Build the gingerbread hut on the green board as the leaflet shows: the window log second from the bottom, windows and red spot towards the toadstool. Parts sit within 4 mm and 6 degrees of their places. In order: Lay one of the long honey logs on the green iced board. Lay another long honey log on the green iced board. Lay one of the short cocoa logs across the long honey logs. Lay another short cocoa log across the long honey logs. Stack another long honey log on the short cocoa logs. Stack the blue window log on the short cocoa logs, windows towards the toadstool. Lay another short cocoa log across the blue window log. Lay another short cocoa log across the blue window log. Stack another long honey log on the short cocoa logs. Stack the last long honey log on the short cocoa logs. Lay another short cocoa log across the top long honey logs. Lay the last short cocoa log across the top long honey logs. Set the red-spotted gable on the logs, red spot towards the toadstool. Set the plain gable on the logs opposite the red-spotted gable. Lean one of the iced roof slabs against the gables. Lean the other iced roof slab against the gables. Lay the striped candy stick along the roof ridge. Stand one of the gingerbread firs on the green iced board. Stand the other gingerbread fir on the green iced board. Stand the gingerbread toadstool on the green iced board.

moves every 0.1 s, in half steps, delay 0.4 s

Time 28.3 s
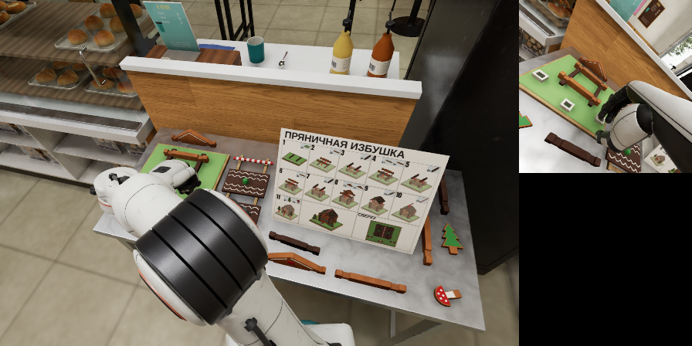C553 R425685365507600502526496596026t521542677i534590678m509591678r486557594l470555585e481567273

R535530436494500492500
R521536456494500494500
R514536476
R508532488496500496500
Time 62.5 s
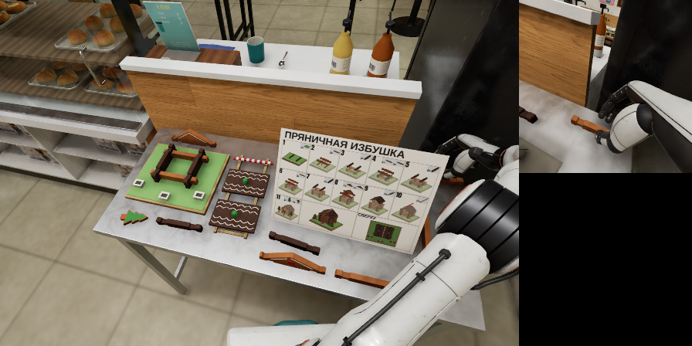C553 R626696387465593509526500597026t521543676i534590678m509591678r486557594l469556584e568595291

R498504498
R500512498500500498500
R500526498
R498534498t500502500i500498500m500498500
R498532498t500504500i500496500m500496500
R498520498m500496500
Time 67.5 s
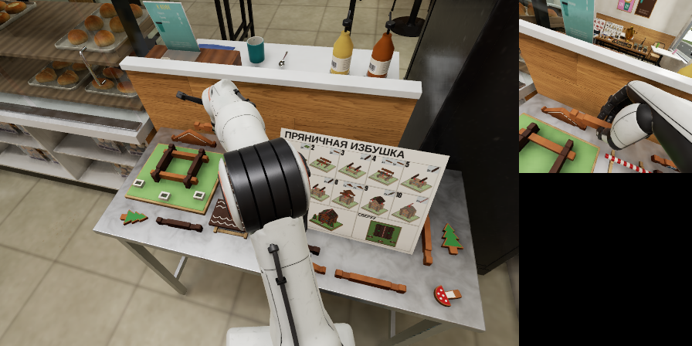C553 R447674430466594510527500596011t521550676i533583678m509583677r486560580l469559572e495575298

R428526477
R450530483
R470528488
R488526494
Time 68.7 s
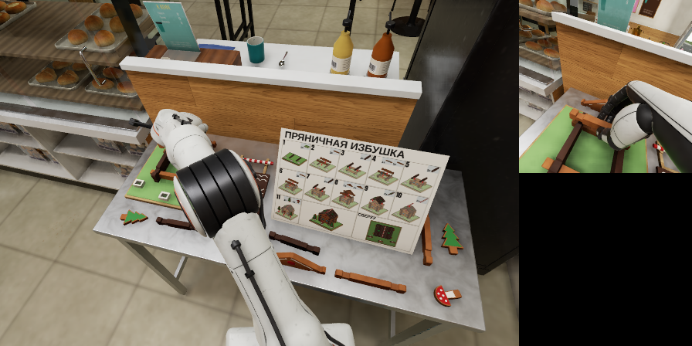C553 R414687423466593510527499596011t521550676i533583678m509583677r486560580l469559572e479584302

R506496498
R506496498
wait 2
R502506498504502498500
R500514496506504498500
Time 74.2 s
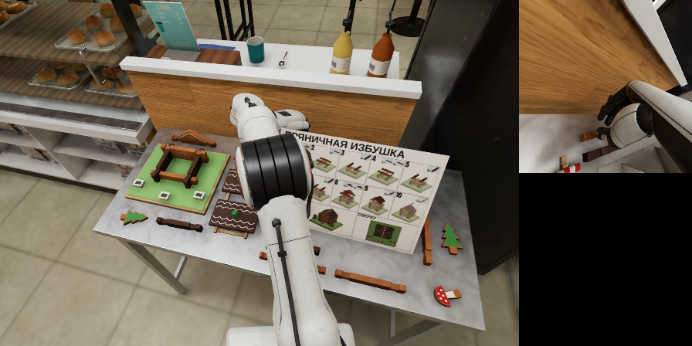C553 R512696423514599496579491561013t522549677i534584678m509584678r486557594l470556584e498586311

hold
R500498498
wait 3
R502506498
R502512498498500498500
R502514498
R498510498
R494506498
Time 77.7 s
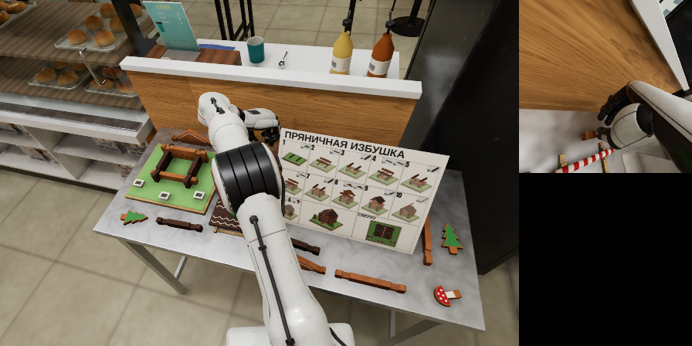C553 R489697428515599495576492565015t522548677i534585678m509585678r486557594l470556584e488595315

R520496488496466502500
R520496488496466504500
R520496488496466504500
R518494488496468502500
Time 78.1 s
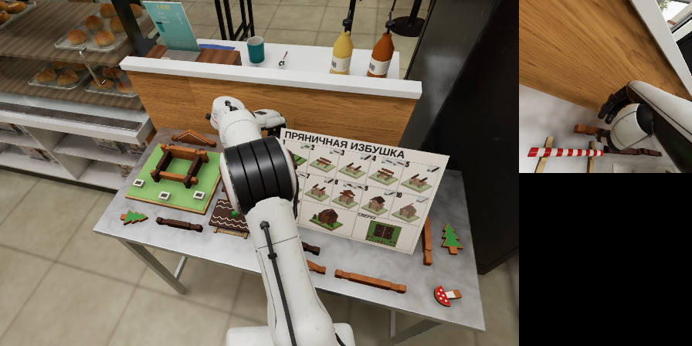C553 R493697426516599496556495583022t521545677i534588678m509588678r486557594l470556584e493586310

R512496492498482502500
hold
R502498498
R502496498500500500500
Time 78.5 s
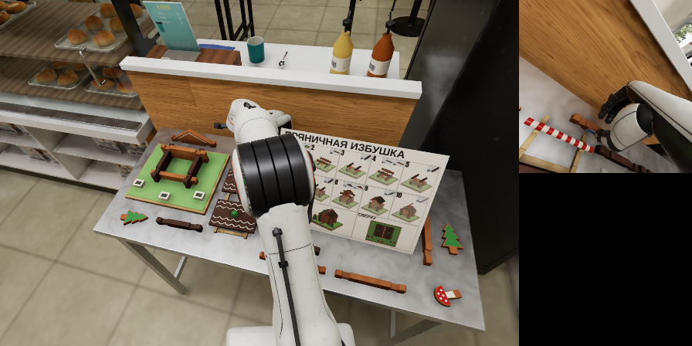C553 R497696423516599496533498595022t521545677i534588678m509588678r486557594l470556584e498580305

hold
hold
hold
hold
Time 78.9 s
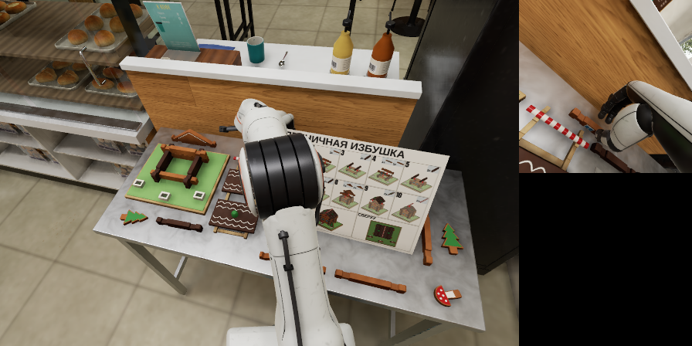C553 R498696423515599497525499597022t521545677i534588678m509588678r486557594l470556584e500579304

R500500498
hold
R500500498
hold
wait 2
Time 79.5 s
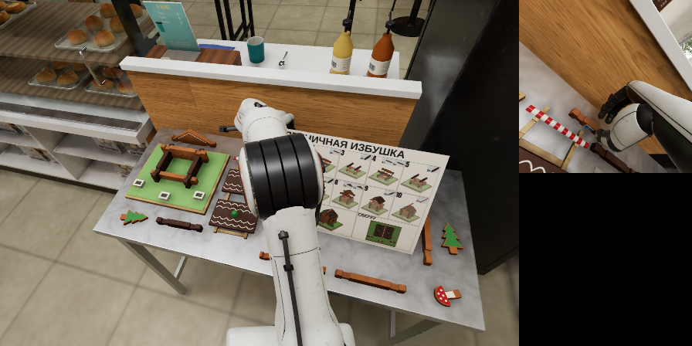C553 R498696423516599497525500597022t521545677i534588678m509588678r486557594l470556584e500579304

R502504496
R502512496
R502524498
R502530498
R502526498
R500518498500500500500t500503500i500498500m500497500
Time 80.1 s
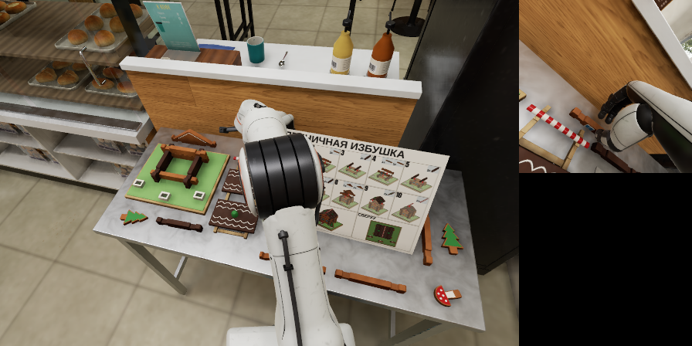C553 R498697422516599496525500597022t521545677i534588678m509588678r486557594l470556584e500579304

R500506498t500505500i500496500m500495500
R500500496
Rt500501500i499500500m500499500
Rt500505499i499499500m500498499r500501499l501500499
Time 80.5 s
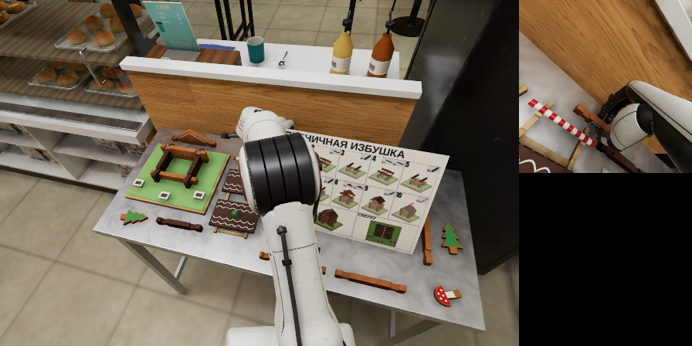C553 R498703422516599496525500597022t521545677i534588678m509588678r486557594l470556584e500581306

Rt501510497i499496499m500496498r500500496l501500496
R502498498t501514496i499494498m500494497
Rt501512496i499494498m500494497r499500496l501501496
Ri499494498r499500496l501501496
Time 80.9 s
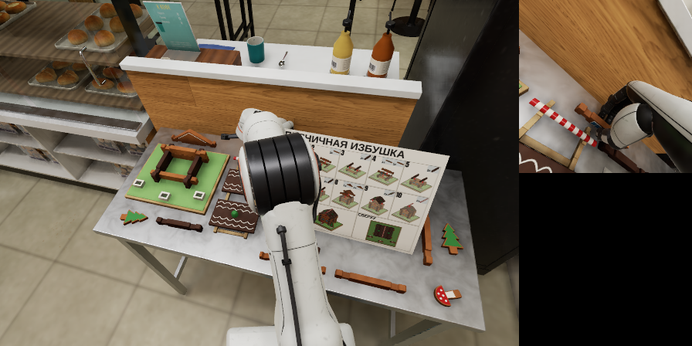C553 R498704422516599496525500597015t522548677i534586678m509585678r486557594l470556584e500581306

Rm499494498r500500496
R502496498r500501496l500501497
Rr500501496l500501497
hold
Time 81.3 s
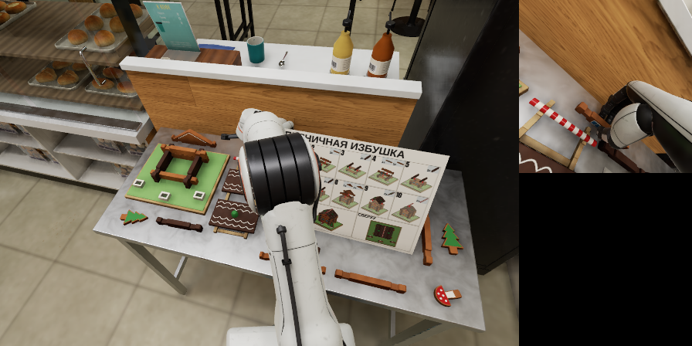C553 R498704422516599496525500597011t522551676i533585677m509584677r486557589l470556580e500581306

Rr500501496l500501497
hold
R500488498
R500470498r499502499l500501499
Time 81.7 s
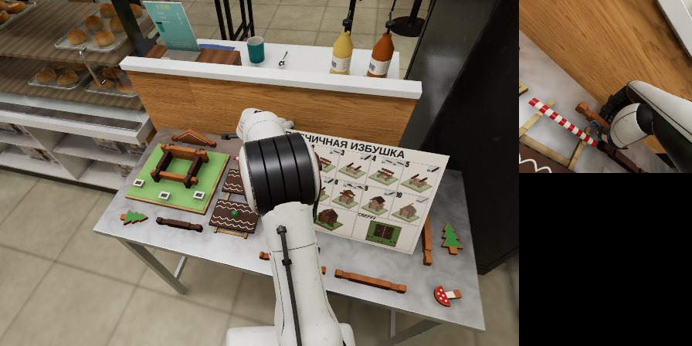C553 R498704422516599496525500597011t522551676i533585677m508583677r486557584l470558575e500581306

R494448496
R482430494
R460426489t500511497r500502499
R436430483
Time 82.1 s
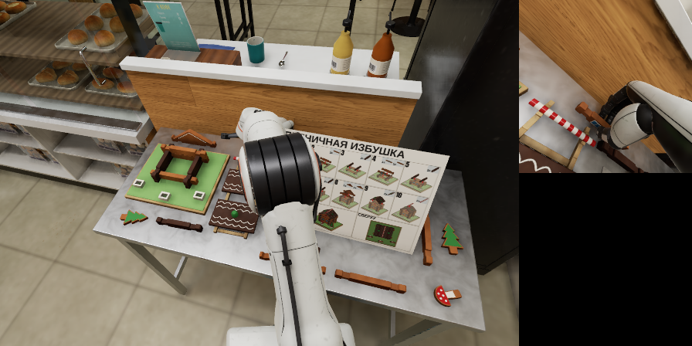C553 R498702422516599496525500597011t522551676i533585677m508583677r486558581l469559573e500581306

R416444477
R404458475
R400472473
R396480473
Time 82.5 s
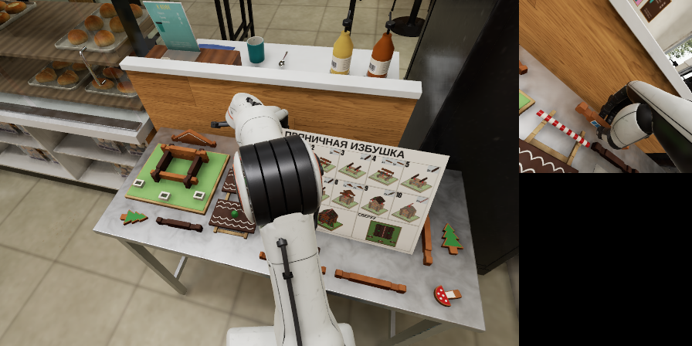C553 R492688421515599497525499597011t521551676i533584677m508583677r486561580l469560572e499576300

R396488473500500498500
R396494473
R396498473
R398498473498498500500
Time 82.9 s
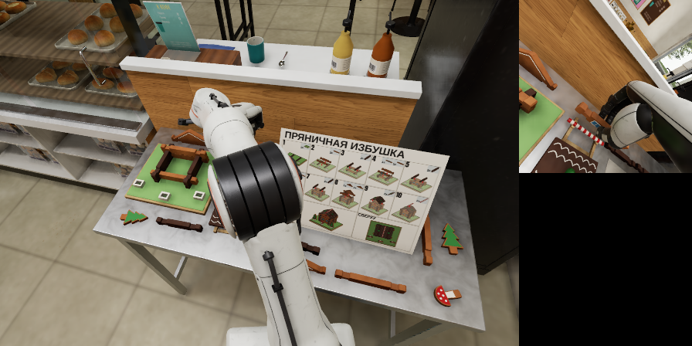C553 R471680415516599497525499597011t521551676i533584677m508583677r486561579l469560572e493574295

R400500473
R396500473
R396500473
R396500473500500500500
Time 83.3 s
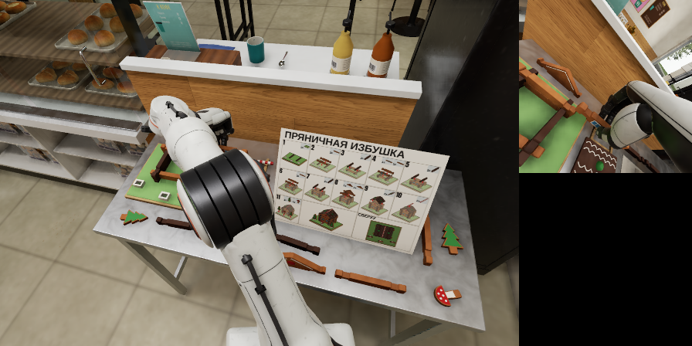C553 R448679410517598497525498597011t521551676i533584677m508583677r486561579l469560572e483577295

R404504475
R410508477
R430514481
R452520487
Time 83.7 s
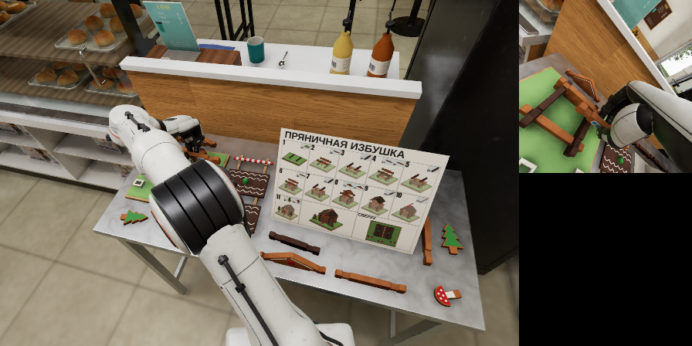C553 R425679404518598497525499597011t521551676i533584677m508583677r486561579l469560572e473582296

R474524492
R490524496
R498518498
hold
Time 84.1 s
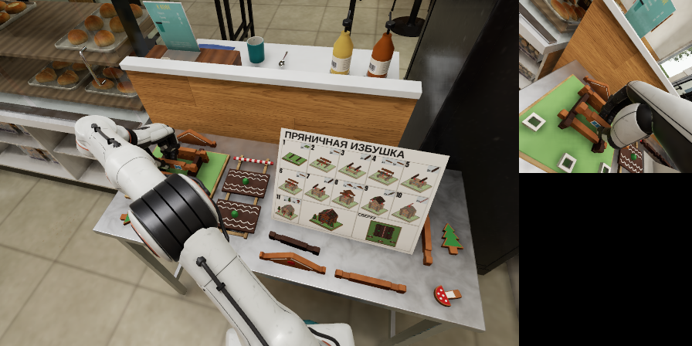C553 R407682400518598497525498597011t521551676i533584677m508583677r486561579l469560572e463590297

R502498498502500500500
hold
hold
R504502498502498502500
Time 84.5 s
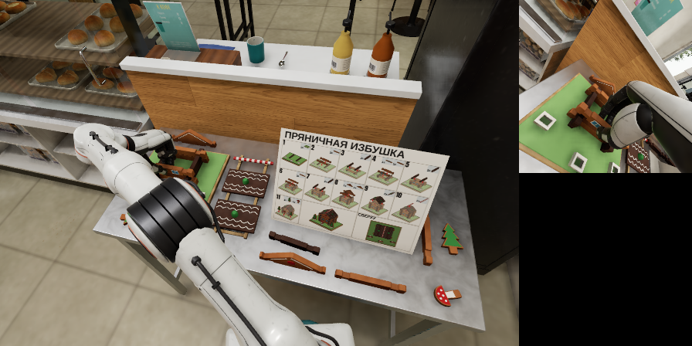C553 R404687400518598497524499597011t521551676i533584677m508583677r486561579l469560572e460594298

R504508498504496502500
R504514498
R502516500
R502516500
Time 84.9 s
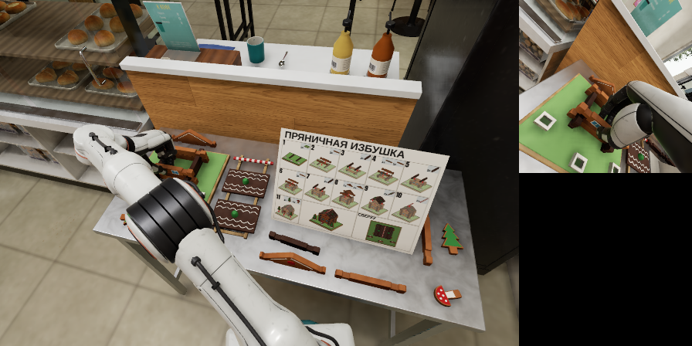C553 R404687400518598498524498597011t521551676i533584677m508583677r486561579l469560572e460594297

R502510498t501508498i499496499m500495498
Rt500503499i500498499m500498499
R502498498t500499500i500501500m500501500
Rt500499500i500502500m500502500
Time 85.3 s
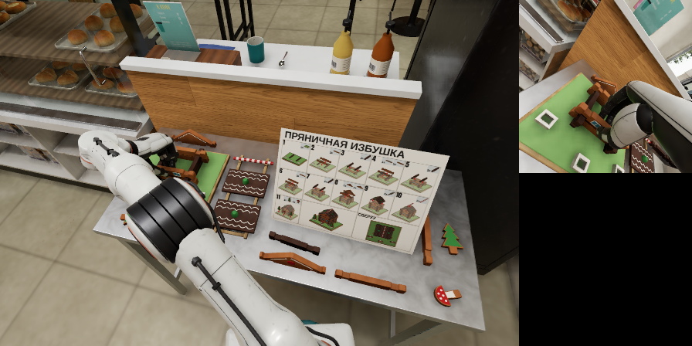C553 R404691400518598499523497597011t521551676i533584677m508583677r486561579l469560572e460593297

Rt500499500i500502500m500502500
Rt500498500i500503500m500502500
Rt500496500m500503500
Rt500496500i500501500m500503500r500499501l500499501
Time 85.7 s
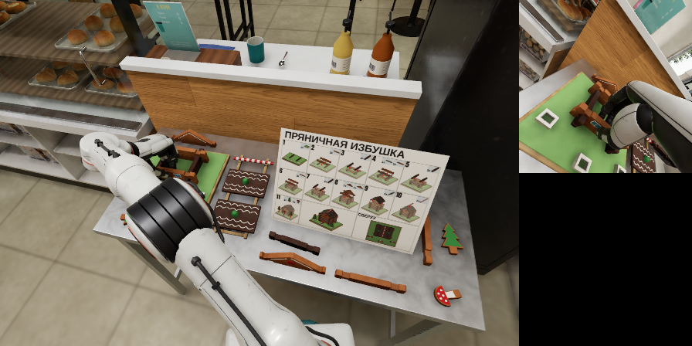C553 R404692400518598499523497597014t521550676i533585677m509585678r486561579l469560572e460594297

Rt500497500r500498506l501497504
Rt500498500i500501500r500498505l502496506
Rm500501500r500498509l501498507
Rt500499500
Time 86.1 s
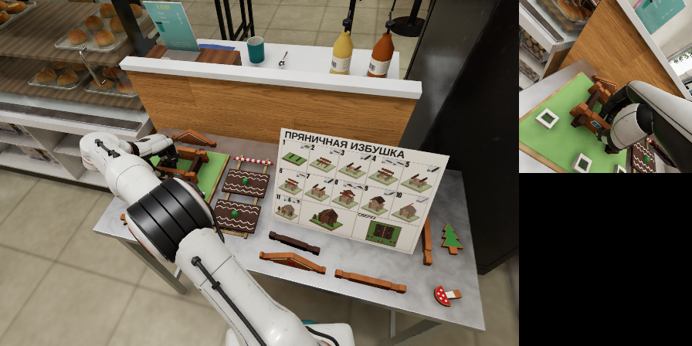C553 R404692400518598499523497597020t521547676i533588678m509588678r486561579l469559572e460594297

Rr500499507l501499504
Rr500500503l500500502
Rr500500503l500500503
R502496498l500500502
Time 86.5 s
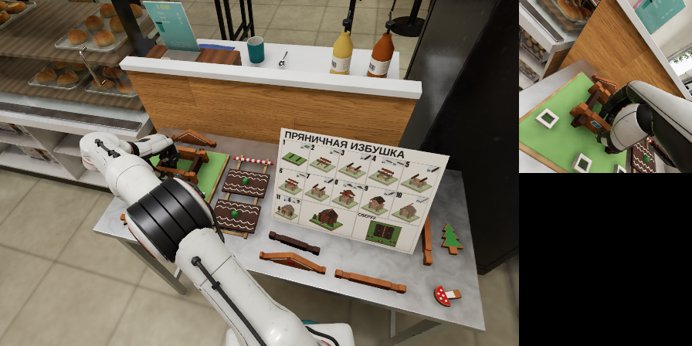C553 R404692400518598499523497597023t521544676i533589677m509589678r486558588l470556580e460594297

R502484498l501500502
R502470498
R502462498
R502468496
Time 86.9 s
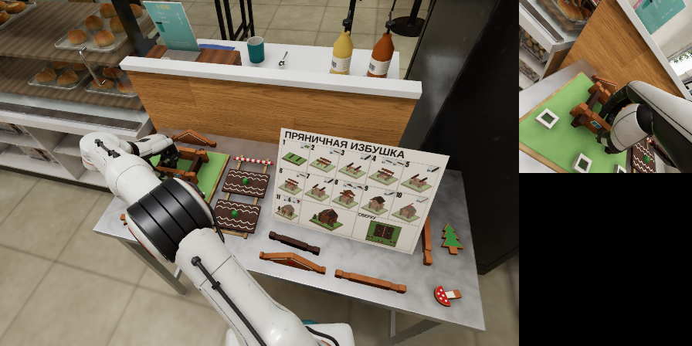C553 R404692400518598499523497597024t521544676i533589678m509590678r486557593l469555583e460594297

R502480498
R502488498
R504484498
R504478498
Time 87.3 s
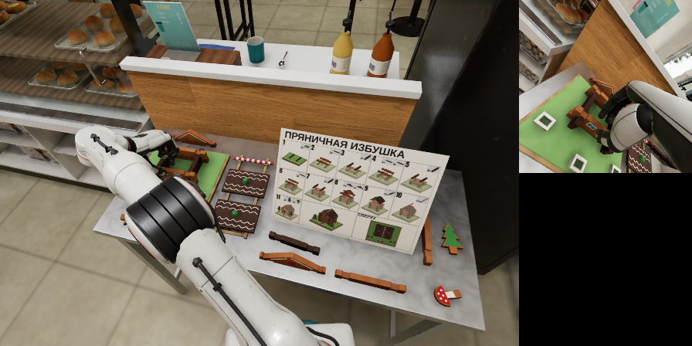C553 R404686400517598500523496597024t521544676i533589678m509590678r486557594l470555585e461592297

R502484498
hold
hold
hold
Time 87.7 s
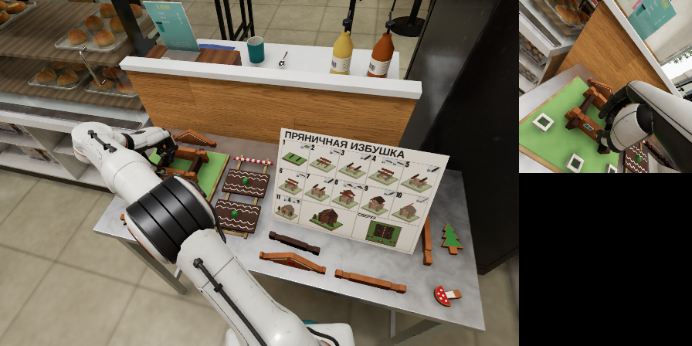C553 R404683400517598499523496597024t521544676i533589678m509590678r486557594l470555585e461591296

Rt501499500i501501501
Rt521507500i502516503m501508503r500499502
Rt554531489i504554497m501541508r499500524l500499506
Rt568557468i504587480m500585497r494538568l495510541
Rt548574446i502589461m497599477r490612564l483559562
